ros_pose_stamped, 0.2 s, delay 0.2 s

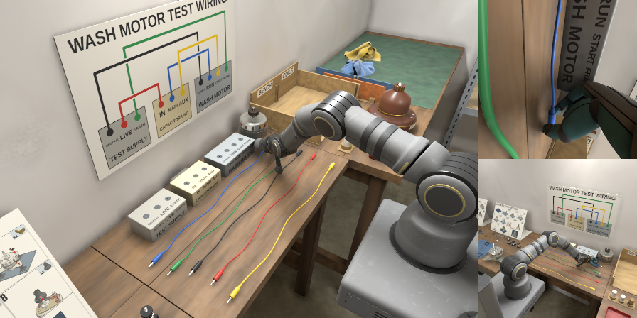R 619 -301 10, 12 -75 -65, 99 14 3, 10, tips 12 24 104, 13 55 106, 5 37 63. Base. Camera 109 621 742, 46 -66 -60, -83 -56 0
pose: {position: {x: 0.6195, y: -0.3009, z: 0.0100}, orientation: {x: 0.602, y: 0.680, z: -0.265, w: 0.325}}
gripper: {position: 0.0098}
thumb: {thumb_x: 0.0121, thumb_y: 0.0236, thumb_z: 0.1041}
index: {index_x: 0.0127, index_y: 0.0553, index_z: 0.1056}
middle: {middle_x: 0.0050, middle_y: 0.0367, middle_z: 0.0627}
base: {forward: 0.0000, left: 0.0000, turn_left: 0.000}

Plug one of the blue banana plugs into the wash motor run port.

pose: {position: {x: 0.6182, y: -0.2983, z: 0.0100}, orientation: {x: 0.631, y: 0.651, z: -0.280, w: 0.316}}
gripper: {position: 0.0111}
thumb: {thumb_x: 0.0130, thumb_y: 0.0232, thumb_z: 0.1042}
index: {index_x: 0.0124, index_y: 0.0555, index_z: 0.1056}
middle: {middle_x: 0.0049, middle_y: 0.0368, middle_z: 0.0629}
base: {forward: 0.0002, left: -0.0003, turn_left: 0.000}
